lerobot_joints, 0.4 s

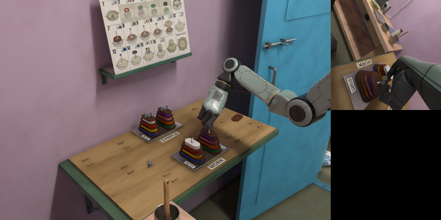R joints -10 27 78 43 -105 -116, 593 227 126, 26 22 -94, -65 76 0, 4, tips 23 39 129, 24 71 130, 8 53 81, -13 50 72. Torso joints 778. Base. Camera -330 842 777, 81 -37 -46, -43 -90 -2
{"j1.pos": -9.7, "j2.pos": 26.7, "j3.pos": 78.3, "j4.pos": 43.0, "j5.pos": -105.3, "j6.pos": -115.8, "grip.pos": 3, "thumb_x.pos": 22.8, "thumb_y.pos": 39.1, "thumb_z.pos": 128.8, "index_x.pos": 24.2, "index_y.pos": 71.3, "index_z.pos": 130.2, "middle_x.pos": 8.1, "middle_y.pos": 53.0, "middle_z.pos": 81.3, "ring_x.pos": -13.4, "ring_y.pos": 49.9, "ring_z.pos": 72.0, "t1.pos": 778.2, "forward.pos": 0.0, "left.pos": 0.0, "turn_left.pos": 0.0}

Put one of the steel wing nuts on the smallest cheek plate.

{"j1.pos": -9.2, "j2.pos": 26.4, "j3.pos": 76.5, "j4.pos": 44.6, "j5.pos": -105.0, "j6.pos": -121.7, "grip.pos": 1, "thumb_x.pos": 22.6, "thumb_y.pos": 41.9, "thumb_z.pos": 127.9, "index_x.pos": 25.0, "index_y.pos": 68.9, "index_z.pos": 129.0, "middle_x.pos": 8.1, "middle_y.pos": 53.1, "middle_z.pos": 81.7, "ring_x.pos": -13.4, "ring_y.pos": 49.4, "ring_z.pos": 72.4, "t1.pos": 778.2, "forward.pos": 0.1, "left.pos": 0.0, "turn_left.pos": 0.0}
